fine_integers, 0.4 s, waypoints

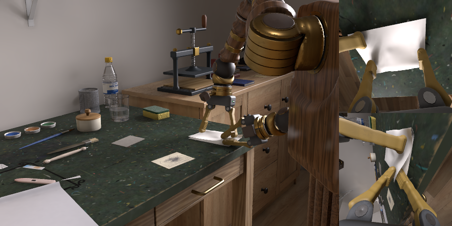R 387 247 779, 60 68 -42, -40 -20 -89, 1. L 473 256 775, -16 13 -98, 61 79 0, 100. Camera -722 514 1176, 96 -8 -26, -9 -100 -3
38728,24681,77891,-18229,8756,-3501,115,47300,25613,77498,-9472,-27869,-980,10000

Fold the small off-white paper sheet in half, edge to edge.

38704,24652,77522,-18286,8808,-3442,6,47797,25206,78150,-10203,-29320,-826,10000
